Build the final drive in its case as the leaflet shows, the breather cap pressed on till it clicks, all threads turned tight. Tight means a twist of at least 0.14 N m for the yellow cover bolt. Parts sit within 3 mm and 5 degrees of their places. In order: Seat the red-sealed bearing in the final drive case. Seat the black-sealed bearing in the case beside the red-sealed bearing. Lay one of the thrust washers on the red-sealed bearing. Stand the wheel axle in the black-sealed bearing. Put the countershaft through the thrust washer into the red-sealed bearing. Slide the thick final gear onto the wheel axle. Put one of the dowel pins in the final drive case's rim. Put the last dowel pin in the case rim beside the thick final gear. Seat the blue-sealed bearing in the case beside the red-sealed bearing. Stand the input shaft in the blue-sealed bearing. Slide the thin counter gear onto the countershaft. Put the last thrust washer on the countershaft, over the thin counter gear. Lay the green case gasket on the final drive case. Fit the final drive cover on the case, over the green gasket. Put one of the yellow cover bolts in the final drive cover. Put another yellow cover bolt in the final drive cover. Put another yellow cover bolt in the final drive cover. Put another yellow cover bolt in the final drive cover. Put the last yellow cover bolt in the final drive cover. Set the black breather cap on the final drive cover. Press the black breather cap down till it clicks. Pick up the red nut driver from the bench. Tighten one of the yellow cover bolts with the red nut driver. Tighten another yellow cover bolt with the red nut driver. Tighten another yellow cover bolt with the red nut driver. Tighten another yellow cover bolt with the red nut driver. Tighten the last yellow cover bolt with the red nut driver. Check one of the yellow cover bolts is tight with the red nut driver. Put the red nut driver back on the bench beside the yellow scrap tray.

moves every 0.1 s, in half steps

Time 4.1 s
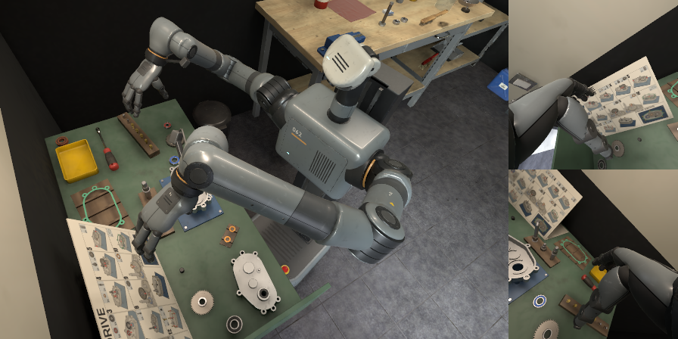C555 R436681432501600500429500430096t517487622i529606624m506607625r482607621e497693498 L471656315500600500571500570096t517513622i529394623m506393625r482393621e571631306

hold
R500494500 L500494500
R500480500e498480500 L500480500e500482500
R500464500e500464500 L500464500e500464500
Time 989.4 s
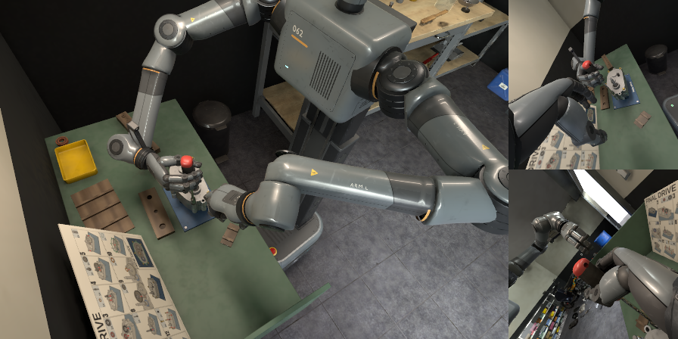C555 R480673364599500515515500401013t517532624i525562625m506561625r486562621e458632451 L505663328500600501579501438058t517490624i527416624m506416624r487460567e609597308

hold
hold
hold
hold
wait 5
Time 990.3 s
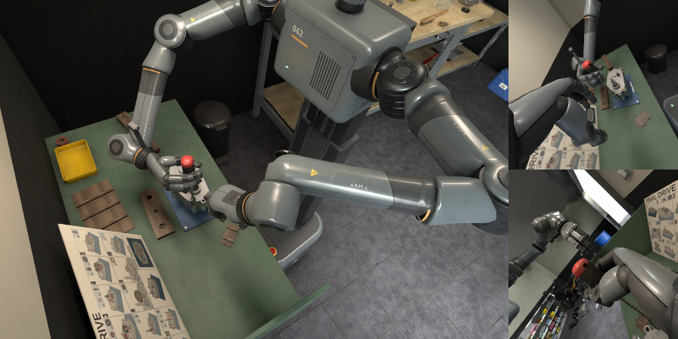C555 R480673364599500515515500401014t517532624i525562625m506561625r486562621e458632451 L505663328500600501579501438058t517490624i527416624m506416624r487460567e609597308

hold
hold
hold
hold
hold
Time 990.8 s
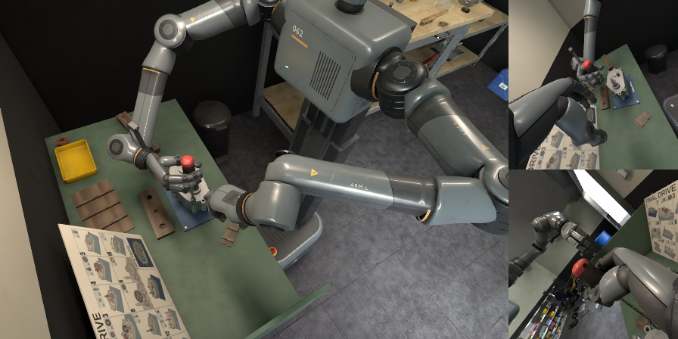C555 R480673364599500515515500401014t517532624i525562625m506561625r486562621e458632451 L505663328500600501579501438058t517490624i527416624m506416624r487460567e609597308

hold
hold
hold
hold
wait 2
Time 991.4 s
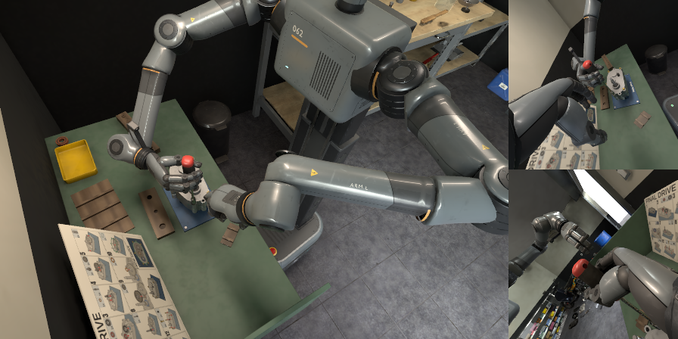C555 R480673364599500515515500401014t517531624i525562625m506561625r486562621e458632451 L505663328500600501579501438058t517490624i527416624m506416624r487460567e609597308

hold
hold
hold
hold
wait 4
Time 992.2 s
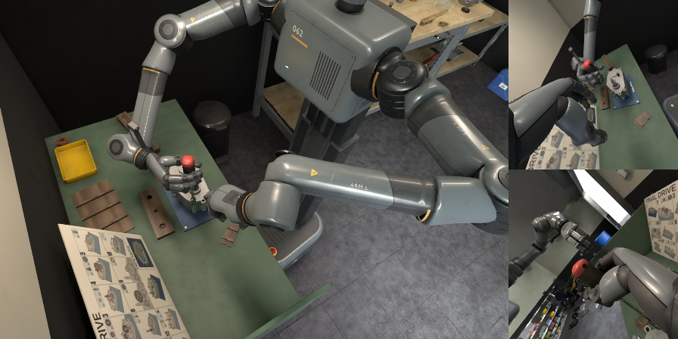C555 R480673364599500515515500401014t517531624i525562625m506561625r486562621e458632451 L505663328500600501579501438058t517490624i527416624m506416624r487460567e609597308

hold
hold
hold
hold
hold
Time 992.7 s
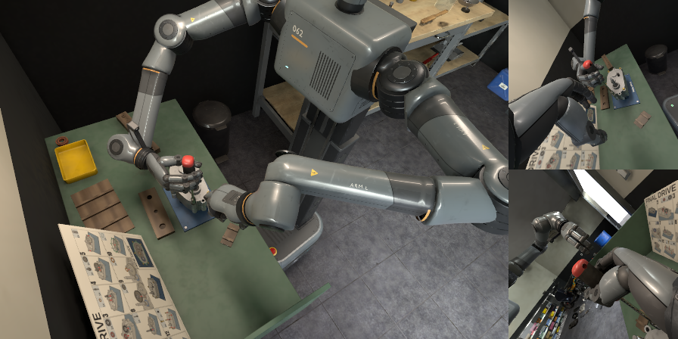C555 R480673364599500515515500401014t517531624i525562625m506561625r486562621e458632451 L505663328500600501579501438058t517490624i527416624m506416624r487460567e609597308

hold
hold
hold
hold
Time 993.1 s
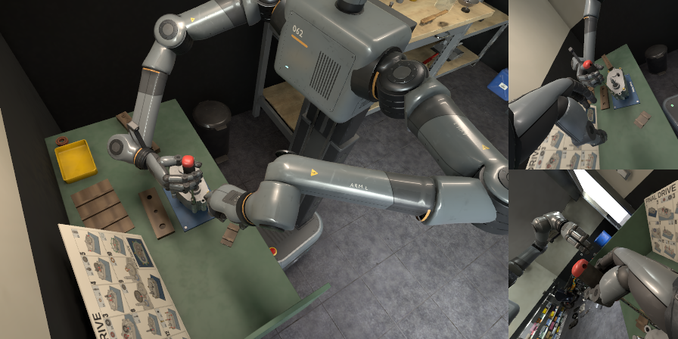C555 R480673364599500515515500401014t517531624i525562625m506561625r486562621e458632451 L505663328500600501579501438058t517490624i527416624m506416624r487460567e609597308

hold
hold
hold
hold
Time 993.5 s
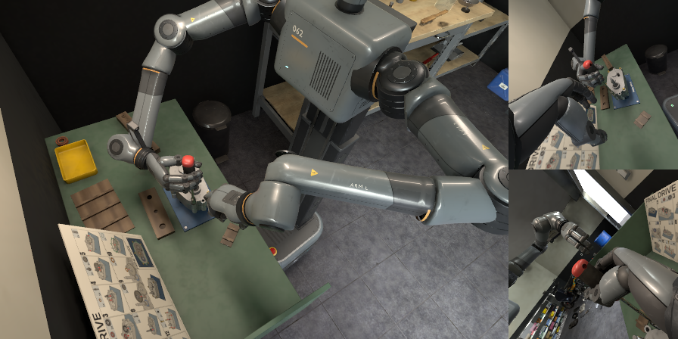C555 R480673364599500515515500401014t517531624i525562625m506561625r486562621e458632451 L505663328500600501579501438058t517490624i527416624m506416624r487460567e609597308

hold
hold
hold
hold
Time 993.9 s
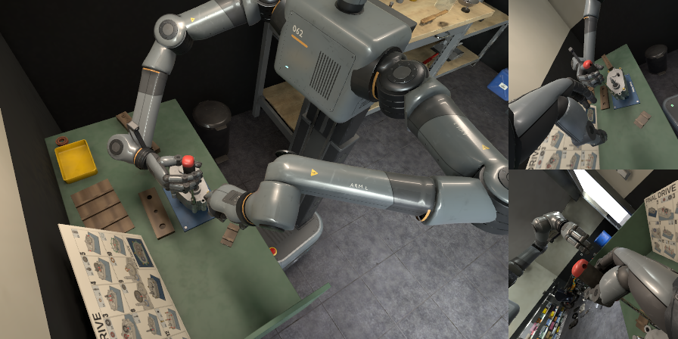C555 R480673364599500515515500401014t517531624i525562625m506561625r486562621e458632451 L505663328500600501579501438058t517490624i527416624m506416624r487460567e609597308

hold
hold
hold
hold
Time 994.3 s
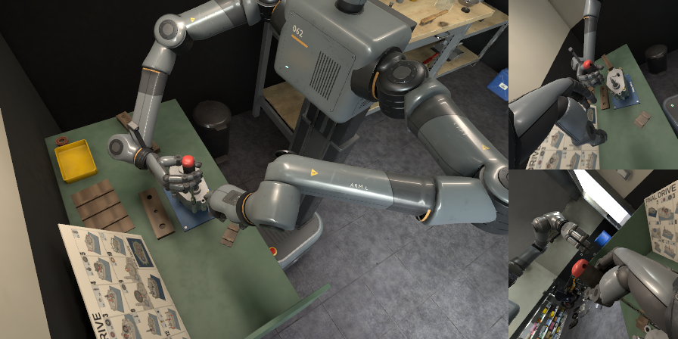C555 R480673364599500515515500401014t517531624i525562625m506561625r486562621e458632451 L505663328500600501579501438058t517490624i527416624m506416624r487460567e609597308

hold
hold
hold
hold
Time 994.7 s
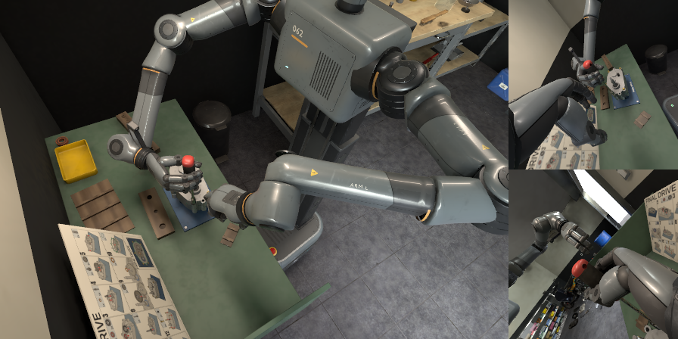C555 R480673364599500515515500401014t517531624i525562625m506561625r486562621e458632451 L505663328500600501579501438058t517490624i527416624m506416624r487460567e609597308

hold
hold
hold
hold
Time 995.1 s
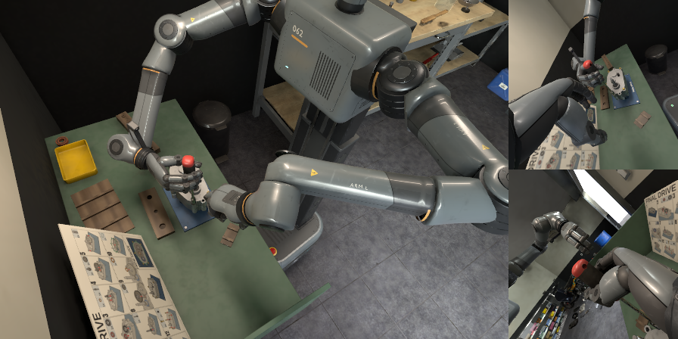C555 R480673364599500515515500401014t517531624i525562625m506561625r486562621e458632451 L505663328500600501579501438058t517490624i527416624m506416624r487460567e609597308

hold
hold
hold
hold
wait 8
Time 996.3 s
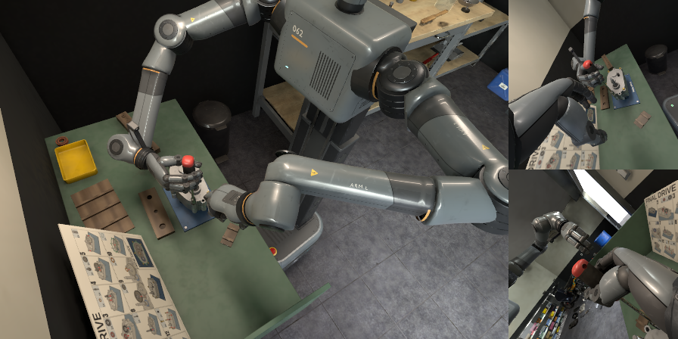C555 R480673364599500515515500401014t517531624i525562625m506561625r486562621e458632451 L505663328500600501579501438058t517490624i527416624m506416624r487460567e609597308

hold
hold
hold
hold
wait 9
